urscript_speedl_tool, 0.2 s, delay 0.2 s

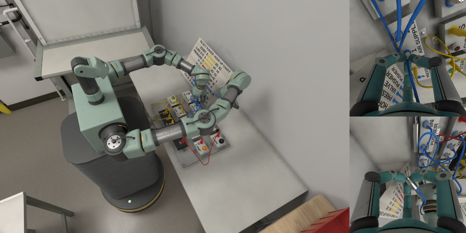R 276 847 705, -13 95 27, -97 -18 17, 12, tips 0 -13 131, 14 7 131, -11 6 131. L 154 974 801, -2 100 2, -83 -1 -55, 7, tips 0 11 145, 10 -6 144, -9 -6 145. Base. Camera 1044, 0 82 57, 100 0 0

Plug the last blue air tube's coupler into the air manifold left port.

speedl(in_tool([0.001, 0.001, -0.001, 0.00, 0.00, 0.00]), a=5) # right
rq_move(255) # right
set_thumb([0.000, 0.000, 0.000]) # right
set_index([0.000, 0.000, 0.000]) # right
set_middle([0.000, 0.000, 0.000]) # right
speedl(in_tool([-0.002, 0.002, 0.014, 0.00, 0.00, 0.00]), a=5) # left
rq_move(217) # left
set_thumb([0.000, 0.000, 0.000]) # left
set_index([0.000, 0.000, 0.000]) # left
set_middle([0.000, 0.000, 0.000]) # left
set_base([0.000, 0.000, 0.00])
